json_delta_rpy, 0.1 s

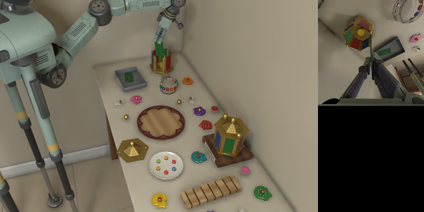R 805 -71 989, -18 32 -93, -88 -48 1, 2. Base. Camera -213 -1068 1775, 54 52 -66, 70 -71 2

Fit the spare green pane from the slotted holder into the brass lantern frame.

{"arm": {"position": {"x": 0.8, "y": 0.6, "z": -1.1}, "rotation": {"roll": -0.3, "pitch": 0.5, "yaw": 0.0}, "grip": 0.00}}
